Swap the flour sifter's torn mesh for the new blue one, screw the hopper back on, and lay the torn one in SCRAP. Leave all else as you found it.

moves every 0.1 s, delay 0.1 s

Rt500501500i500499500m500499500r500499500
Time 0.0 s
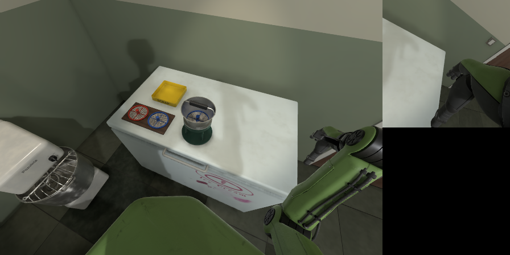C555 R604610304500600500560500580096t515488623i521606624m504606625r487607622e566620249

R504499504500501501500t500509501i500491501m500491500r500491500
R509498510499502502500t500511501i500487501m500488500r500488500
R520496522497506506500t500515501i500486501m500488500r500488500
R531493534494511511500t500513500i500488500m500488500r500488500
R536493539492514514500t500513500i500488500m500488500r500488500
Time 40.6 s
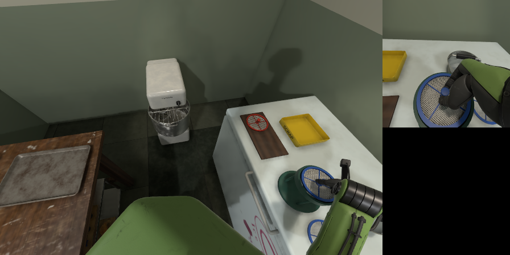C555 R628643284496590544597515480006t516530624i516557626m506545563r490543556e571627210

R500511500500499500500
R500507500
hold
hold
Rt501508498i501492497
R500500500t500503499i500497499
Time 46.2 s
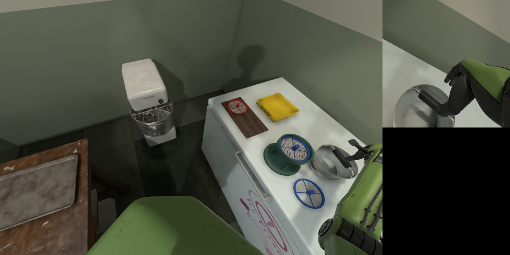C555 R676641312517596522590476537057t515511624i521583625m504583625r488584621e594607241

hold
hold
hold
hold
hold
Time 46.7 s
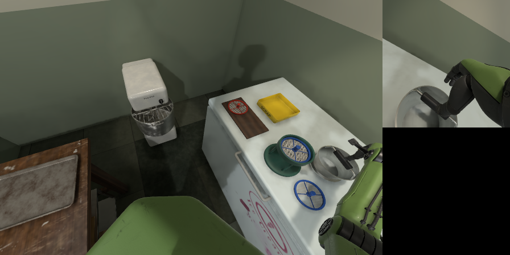C555 R676641312517596522590476537057t515511624i521583625m504583625r488584621e594606241

hold
hold
R499502500500500501500t500505500i500495500m500495500r500495500
R499507501500501502500
R499513501501502502500t500505500i500495500m500495500r500495500
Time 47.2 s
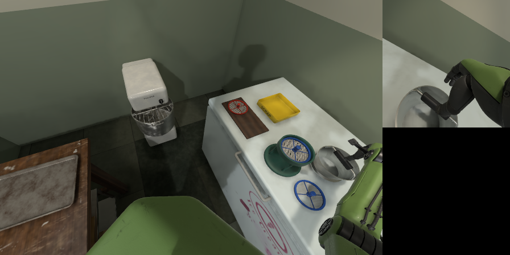C555 R676642312516596521590476537056t515512624i521582625m504582625r488583621e593606241

R500518500503502502500t500504500i500495500m500495500r500495500
R499521498505503502500t500504500i500495500m500495500r500495500
R499521498507504502500i500495500m500495500r500495500
R499516498506504501500t499504500i500495500m500495500r500495500
R500510499505502500500t499504500i500495500m500495500r500495500
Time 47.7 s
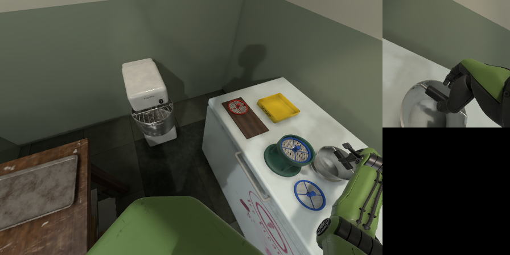C555 R676651312514595527592478531040t516518625i521574625m504574625r488575621e592607241

R500504500t500504500i500495500m500495500r500495500
Rt500505500i500495500m500495500r500495500
Rt500505500i500495500m500495500r500495500
Rt500505500i500495500m500495500r500495500
Rt500505500i500495500m500495500r500495500
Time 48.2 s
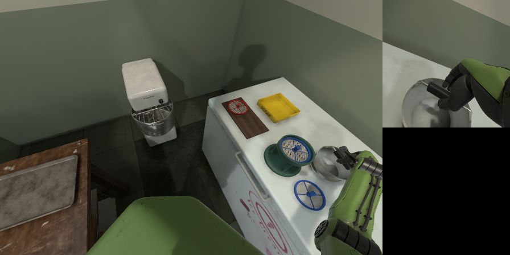C555 R675653312515594531593476528027t515524625i521566625m504566625r488567621e592608240

Rt500505500i500495500m500495500r500495500
Rt500505500i500495500m500495500r500495500
Rt500505500i500494500m500495500r500495500
Rt500503500i500500499m500495500r500495500
Rt500500499m500494500r500495500
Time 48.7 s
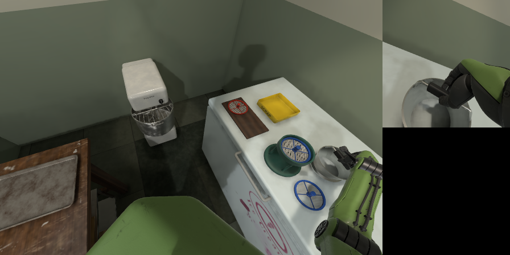C555 R675653312515594530593476528014t515531625i521561626m504559626r488560622e592608240

Rt500506498i500494498m500499499r500494500
Rt501514496i500489498m500497498
Rt502522493i500486496m500496496
Rt502523493m500495497r500497498
Ri499487495r500496498
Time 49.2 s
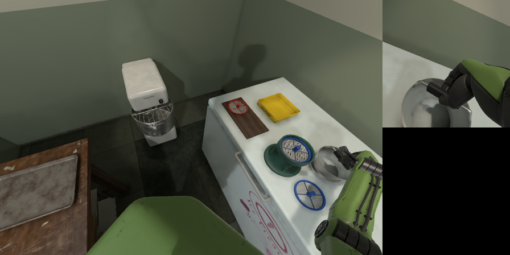C555 R675653312515594530593476528011t516532624i521559626m504557625r488554622e592608240

R500498500
R500494500500501500500m501495498
R500488500
R501482500
R500481500
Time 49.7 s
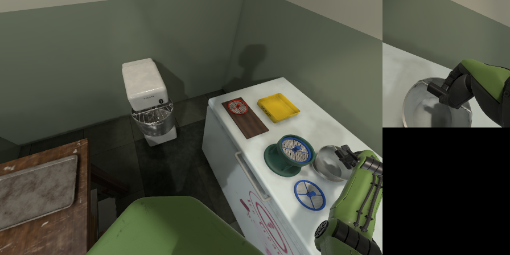C555 R675651312514594530593477528011t516532625i521559626m504557625r487553622e591608240

R499484500500501500500
R499491500
R500496500
hold
hold
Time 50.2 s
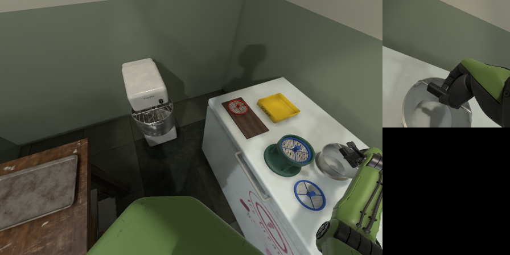C555 R675646312515594530594477527011t516532625i521559626m504557625r487553622e592608239

Rt500522492m500496498
hold
R499498500
hold
hold
hold
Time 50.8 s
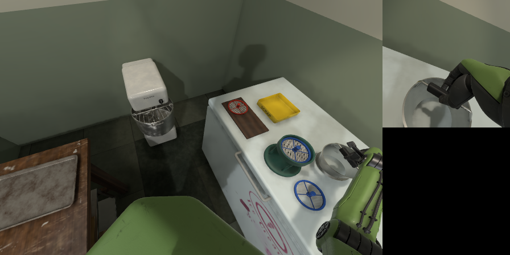C555 R675646312515594530594477527011t515532625i521559626m504557625r487553622e592608239

R498492500501501501500
R496482501501502502500
R492466502501503502500
R487453503501503503500
R478445505501501502500
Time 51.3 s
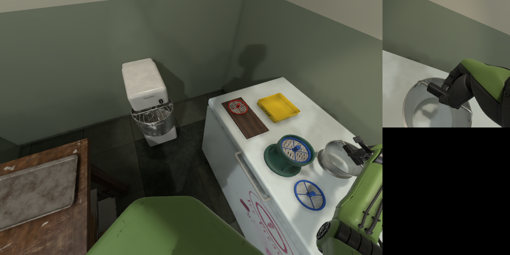C555 R673637312513594531595479524011t515532625i521559626m504557625r487553622e592608239

R470444506500498501500
R459450508500495501500
R451459510500493501500
R443473512500490500500
R438484514499487500500
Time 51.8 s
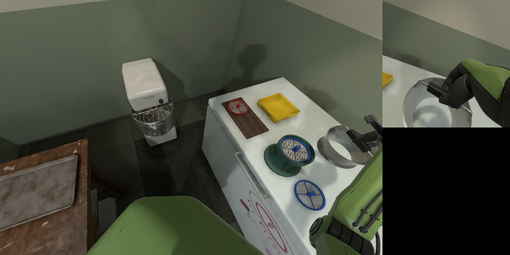C555 R655612316510594532594480529011t515532625i521559626m504557625r487553621e589609241

R436493514499486500500
R439498513500486501500
R450503511500488501500
R463505508500490500500
R477507505500494500500
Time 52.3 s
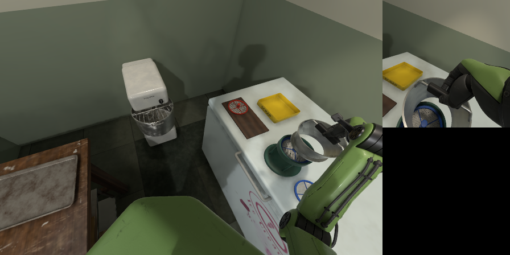C555 R627610321502594533585481549011t515532625i521559626m504557625r487553622e575617246

R488506503500497500500t500522492m500497499r501496498
R496503502
hold
hold
hold
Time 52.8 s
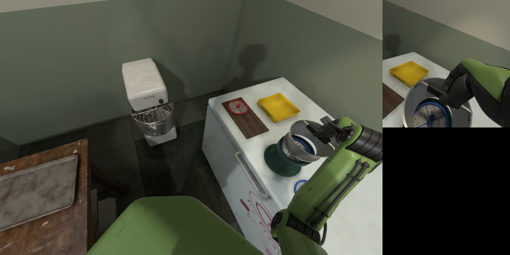C555 R623613322501594533583480553011t515532625i521559626m504557625r488553621e570619246

R499501500500500501500
R499504500
R499508500500501502500
R500510500
R500512500
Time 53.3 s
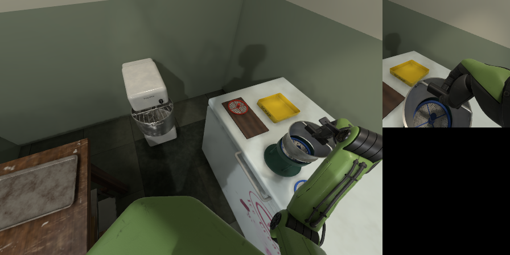C555 R622615323499594533584482552011t515532625i521559626m504557625r488553621e570620246

R499511500
R499509500
R499505500
R500502500
R499500500
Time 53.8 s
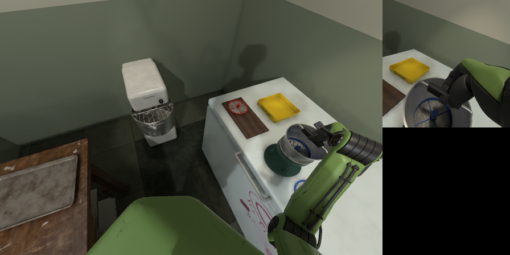C555 R622620323499594534584482552011t515532625i521559626m504557625r488554621e568622244

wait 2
R499501500499500501500t500511497i500494498m500498499r500498499
Rt499500500i500500501m500499500r500499500
R498500501498500502500t500498500i500501500m500502500r500501500
R498501501498500502500t500497500i500502500m500503500r500503500
R497501501494500505500t500496500i500503499m500504500r500504500
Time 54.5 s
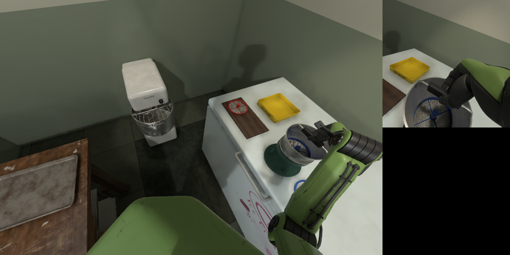C555 R622620323498595532584484552014t515531625i521561627m504558626r487555622e569621245

R498499499490501509500t500493500i500507499m500509500r500508500
R501498495484504514500t500487499i500516498m500512499r500521500
R504498489480506518500t500481500i500525498m501525499r501527498
R506496484479508518500t500479499i500525499m501525499r501527499
R505495481481507516500t500485500i500514500m500518500r500516500
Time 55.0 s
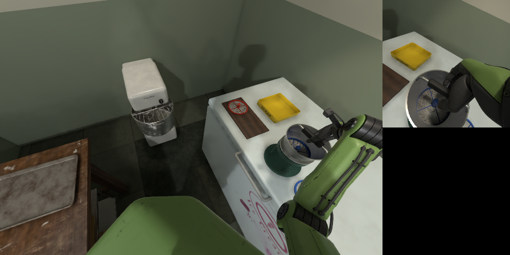C555 R622620320481597512587511549042t515518625i521578625m504573625r487575622e576613252

R498496479488503508500i500504501
R489499480497497500500i500499501
R478501481502489493500
R470501484504482491500
R463501492502476492500
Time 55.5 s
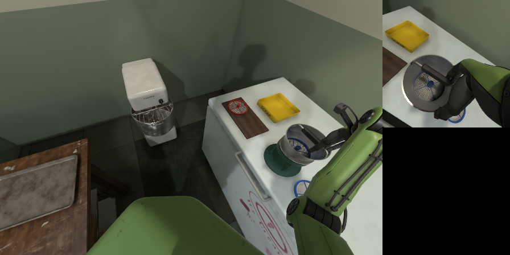C555 R618619310472596497585526545077t515503625i521596625m503593625r487591622e578611252

R461500503501473494500i501491501m501498500
R466499518499474498500i502488502
R476499531496478502500i502490501
R492498540493485506500i502495500
R505497543491492508500i502500500m501503500
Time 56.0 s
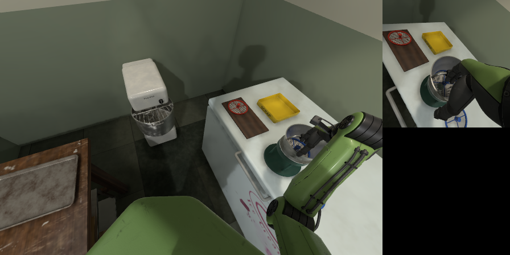C555 R605619313482598488562521576070t515503625i520587626m503588625r487591622e569615256

R515497541490497507500i501504500
R522498536491499505500i500505500r501507499
R530500524492500502500r500510499
R535501512493501501500r500510499
R537501498493502500500r499510499
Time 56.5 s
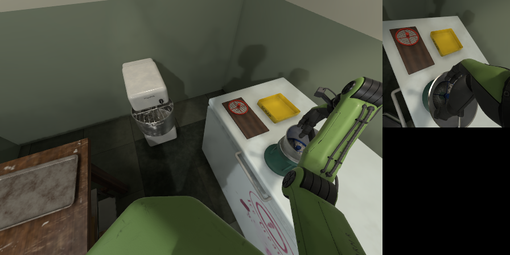C555 R612617329474592471554538575073t515503625i521590626m504591625r489586622e578596270

R534499486494502500500r498506499
R526498478494501500500
R518499474495501500500r497502500
R511500476496501500500r498499501
R505500481497501500500r498497501
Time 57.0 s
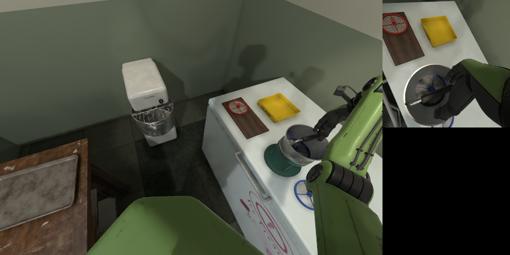C555 R626616322473588462555547569073t515503625i521591625m504591625r488597621e587588269

Rm499498501r499497501
R499500498499500501500r499497500
R499500504499500502500r500497500
R499500506m500497500r500496500
Rm501497500
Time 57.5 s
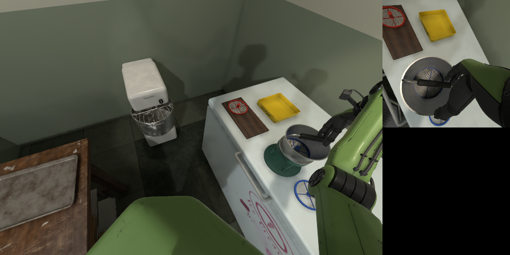C555 R627616318472587459555550567074t515503625i521591625m503592626r486593621e587589267

Rr501499500
R500499500m501500500
Rm500501500
hold
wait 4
R497503503500499501500t500508500i500492500m500492500r500495500
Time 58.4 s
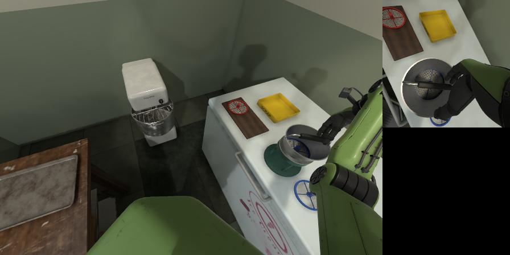C555 R627616319471586459555550567073t515503625i521591625m504591626r487591621e588588268

R493507505499497502500t501504500i500498500m500499500
R487512508499495503500t501518499i499490500m500495499r500494500
R483516509498494503500t500503500i500496500m500495500r500495500
R482522506497494504500t500503500m500495500r500499500
R484525501496495505500t500498500i500498500m500495500r500501500
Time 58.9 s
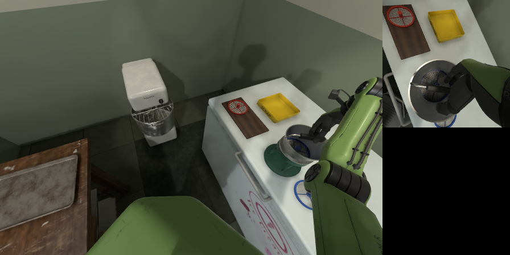C555 R621621322471584455547554570053t515514624i521582626m504584625r487584621e585588270

R489526496496499504500t501515498i500492499r500498500
R492523494497502503500t500501500i500499500r500496500
R495517494498509501500
R496511497499517500500
R498505502500525500500
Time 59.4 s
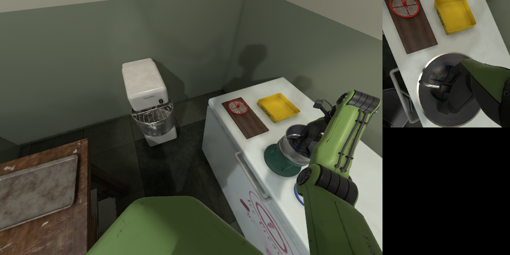C555 R616632320464580452548560564049t515516624i521580625m504580625r487581621e582592269

R499502505500530500500t500498500
R500500506500532500500t500499500
R501500505500533500500
R502500505500533500500
R502500505500534500500
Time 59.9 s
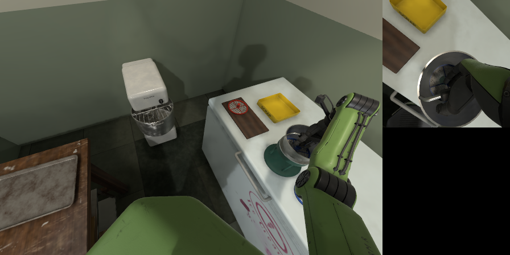C555 R615633323444580477574560530052t515513624i521580626m504580625r487581621e582594268

R502500504500534500500
R503501504500533500500
R503502504500533500500
R503503503501534500500t501501500
R503504503501533500500
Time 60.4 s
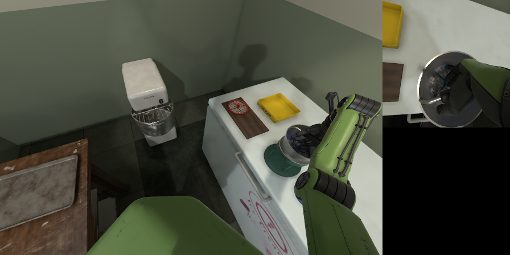C555 R617633327441580511579560485054t513512624i521580626m504580625r487581621e582595267

R503504502500531500500t504503500
R502504501500525500500t505503500i500499500
R500504501500518500500t505509500i500496500m500498500r500499500
R498504501501511500500t505516499i500493499m500496499r500498500
Rt508525499i500490499m500495499r500497500
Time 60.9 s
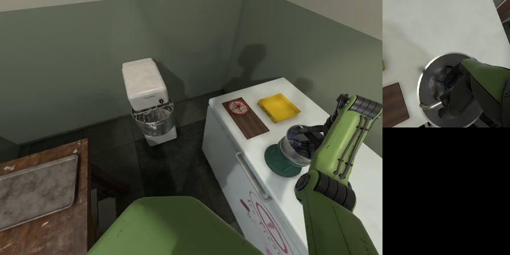C555 R621634328449581531569559457056t507507623i521578626m504579625r487581621e583596266

Rt509523499
Rt508515500i500499500m500499500
Rt508511500i500503500m500501500
R496504500500501501500t507507501i500506500m500504500r500501500
R495503499500494500500t507500502i500510501m500508501r500505500
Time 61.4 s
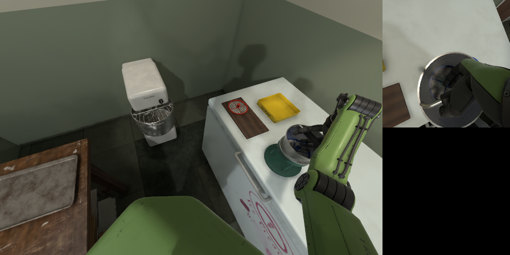C555 R620633329449580531569559458047t508512623i521573625m504576624r487579621e582596266

R497497499501486500500t506495502i500512501m500509501r500508500
R500490498501480499500t504494501i500510501m500507501r500507500
R506478499501480499500t502494500i500506500m500504500
R511470498500484498500t501498500
R514465498500489498500
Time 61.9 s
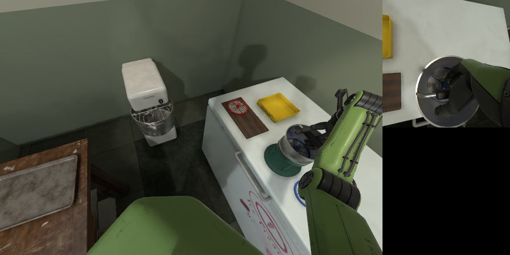C555 R620628327443581515578559480064t515507624i521586626m504586625r487587621e583594267

R515468498500493498500t500501500
R513475499501495498500
R509484499
R504492499500498499500
hold
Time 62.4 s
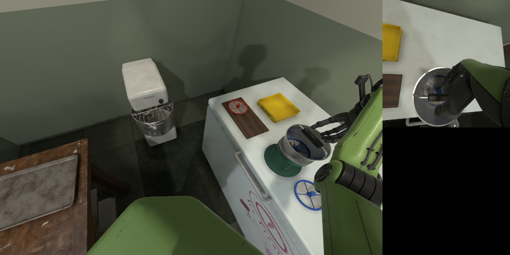C555 R627615326444583510582556489064t516507624i521587626m504587625r487587621e589585269

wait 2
Rt499499500m500499500
Rt499495500i498506500m500489498r500493499
Rt499488500i496512500m501466480r501473490
Rt500484499i495516499m502460461r502455466
Rt501485498i496513498m502470457r502462450
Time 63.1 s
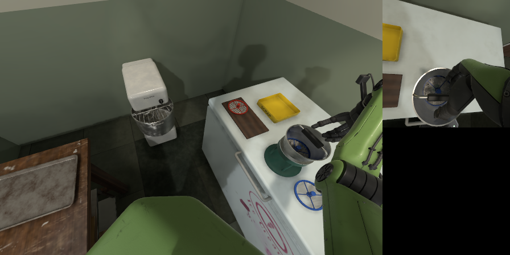C555 R627615326444583509582556489065t515500625i519596626m505563615r488570616e589584269

Rr502481456
R500500500500500500500t500496499r501497476
Rm500499494
Rm500500495r500500498
hold
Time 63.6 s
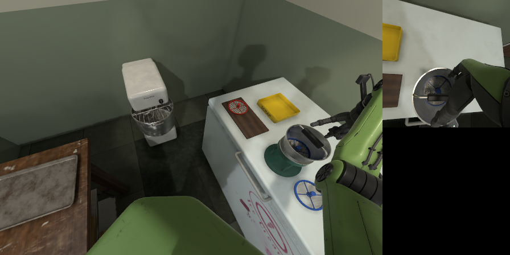C555 R627615326444583509582556489071t515488623i516606624m506543577r490540567e589584269

R504499497500500499500t500514502i499492502
R511498491501500497500t500517502i499489502
R520497479503502493500t500516501i500488501
R530497465505503488500t500511500i500488500
R533498453505506484500t500511500i500490500
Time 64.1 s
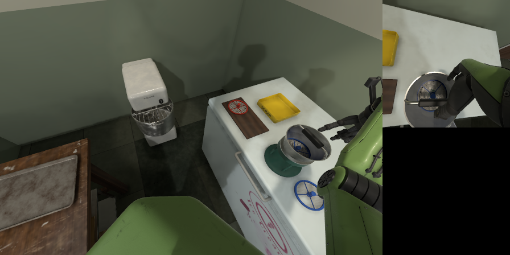C555 R633614320450586512586551489049t515504625i515593626m506543574r490540566e591587265

R532499444504508482500t500507500i500489500
R527501439502510482500t500506500i500496500
R522503437500511483500i500497500
R514509438499512485500i500497500
R507518441498512488500t501515498i501482498m500500498r500500498
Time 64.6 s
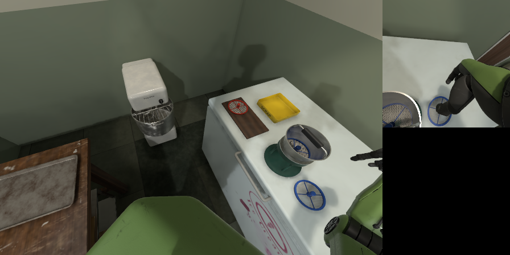C555 R648615291482596522594523477034t515514625i515583626m506543574r490540566e595604242

R500531452499510489500t500503500i500496500m500501500r500500499
R494544467503507490500t500498500i500501500m500500501r500499500
R489554485507502492500r500500501
R485559500511498494500
R484562509513496497500
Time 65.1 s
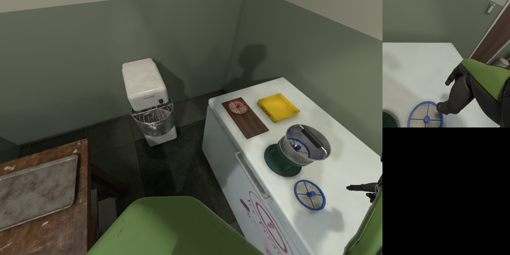C555 R647635274501596528594509466030t515515624i515578625m506543574r490540566e588618214

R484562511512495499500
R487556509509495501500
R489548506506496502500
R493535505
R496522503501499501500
